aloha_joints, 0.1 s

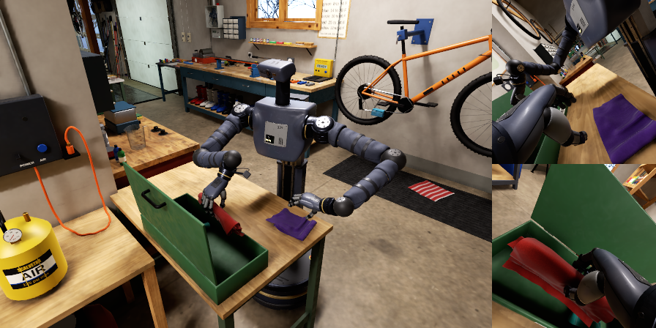R joints 64 12 -61 94 23 -103 70, 599 -23 202, 5 -1 -100, 97 -23 5, 29, tips 16 25 124, 21 70 125, 4 69 125, -13 67 122, -27 66 109. L joints 60 77 -80 102 -30 72 78, 369 251 161, -12 -49 -86, 20 84 -51, 64, tips 15 -7 124, 21 -86 125, 4 -86 125, -12 -87 122, -28 -89 109. Torso joints 717. Base. Camera 1360 604 926, -75 -47 -46, -52 85 -2
[1.042, 1.343, -1.389, 1.777, -0.517, 1.261, 1.363, 0.66, 0.015, -0.007, 0.124, 0.021, -0.086, 0.125, 0.004, -0.086, 0.125, -0.012, -0.087, 0.122, -0.028, -0.089, 0.109, 1.112, 0.212, -1.063, 1.638, 0.399, -1.794, 1.227, 0.31, 0.016, 0.025, 0.124, 0.021, 0.070, 0.125, 0.004, 0.069, 0.125, -0.013, 0.067, 0.122, -0.027, 0.066, 0.109, 0.717, 0.000, 0.000, 0.000]

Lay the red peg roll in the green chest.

[1.042, 1.343, -1.389, 1.777, -0.517, 1.260, 1.363, 0.67, 0.015, -0.008, 0.124, 0.021, -0.086, 0.125, 0.004, -0.086, 0.125, -0.012, -0.086, 0.122, -0.028, -0.089, 0.109, 1.112, 0.212, -1.062, 1.639, 0.400, -1.794, 1.227, 0.15, 0.017, 0.043, 0.119, 0.021, 0.059, 0.123, 0.004, 0.065, 0.123, -0.013, 0.065, 0.122, -0.027, 0.066, 0.109, 0.717, 0.000, 0.000, 0.020]
